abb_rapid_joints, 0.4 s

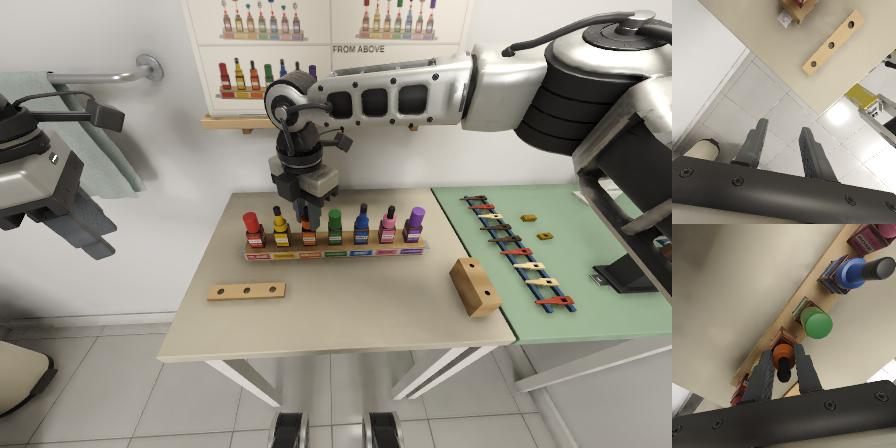R joints 103 3 -102 80 -75 81 -67, 436 53 92, 0 1 -100, -62 -79 -1, 24. L joints 111 78 -89 125 107 -105 -8, 320 310 172, 0 0 -100, -84 -54 0, 39. Torso joints 368. Base. Head 0 45. Camera 121 0 394, 71 0 -71, 0 -100 0
T_ROB_R: MoveAbsJ [103.5,3.2,-101.9,80.3,-74.6,81.1,-67.5], vmax, fine, tool0;
T_ROB_R: g_MoveTo 24.5;
T_ROB_L: MoveAbsJ [110.6,77.8,-88.6,125.4,106.5,-104.9,-7.7], vmax, fine, tool0;
T_ROB_L: g_MoveTo 39.2;
Set_torso [368.1];
Set_base [0.0,0.0,0.0];
Set_head [-0.2,45.0];

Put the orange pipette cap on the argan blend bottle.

T_ROB_R: MoveAbsJ [106.1,2.4,-105.3,80.2,-71.5,78.8,-13.3], vmax, fine, tool0;
T_ROB_R: g_MoveTo 0.2;
T_ROB_L: g_MoveTo 39.8;
Set_base [0.1,0.0,0.0];
